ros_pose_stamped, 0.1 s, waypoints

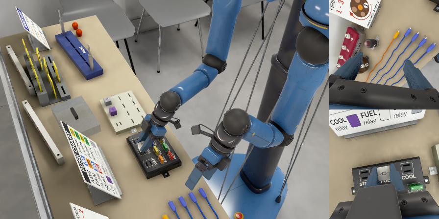R 508 -53 79, 51 -1 -86, -1 -100 0, 27. L 459 271 255, 50 7 -87, -81 -33 -49, 94. Base. Camera 846 779 1216, -32 -61 -72, -89 45 1
right_pose: {position: {x: 0.5075, y: -0.0533, z: 0.0791}, orientation: {x: 0.964, y: -0.005, z: 0.267, w: 0.002}}
right_gripper: {position: 0.0268}
left_pose: {position: {x: 0.4592, y: 0.2709, z: 0.2554}, orientation: {x: -0.792, y: 0.553, z: -0.191, w: 0.175}}
left_gripper: {position: 0.0940}
base: {forward: 0.0000, left: 0.0000, turn_left: 0.000}

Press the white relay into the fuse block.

right_pose: {position: {x: 0.5071, y: -0.0539, z: 0.0741}, orientation: {x: 0.963, y: -0.004, z: 0.269, w: 0.001}}
right_gripper: {position: 0.0197}
left_pose: {position: {x: 0.4594, y: 0.2707, z: 0.2554}, orientation: {x: -0.792, y: 0.553, z: -0.191, w: 0.176}}
base: {forward: 0.0002, left: 0.0001, turn_left: 0.000}
